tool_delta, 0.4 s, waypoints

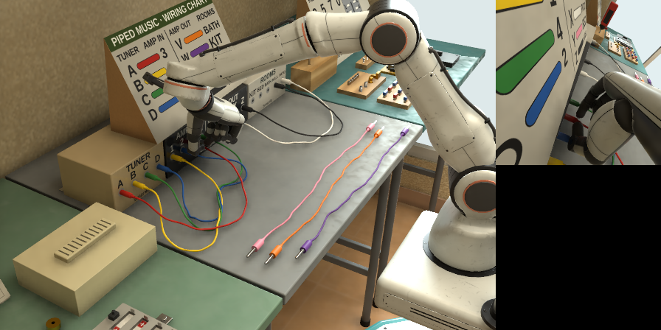R -103 755 1308, -16 98 12, 59 0 81, 2, tips 23 50 154, 26 82 156, 9 64 89, -15 61 80, -31 60 72. Base. Camera 800, 0 52 85, 100 0 0

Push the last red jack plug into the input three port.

R490501498501499494498t501504500i500497501m499498516r501496514l501496513 B500500500
